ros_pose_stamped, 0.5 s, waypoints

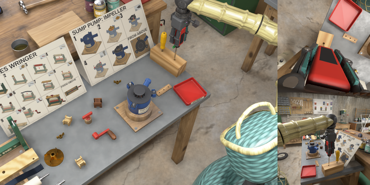R 811 -322 219, -1 0 -100, -25 97 0, 42. Base. Camera -73 480 1371, 49 -33 -80, -52 -85 3
pose: {position: {x: 0.8114, y: -0.3224, z: 0.2190}, orientation: {x: 0.128, y: -0.992, z: -0.002, w: 0.003}}
gripper: {position: 0.0417}
base: {forward: 0.0000, left: 0.0000, turn_left: 0.000}

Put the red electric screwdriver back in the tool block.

pose: {position: {x: 0.8092, y: -0.3230, z: 0.1954}, orientation: {x: 0.128, y: -0.992, z: -0.002, w: 0.003}}
gripper: {position: 0.0316}
base: {forward: 0.0000, left: 0.0000, turn_left: 0.001}
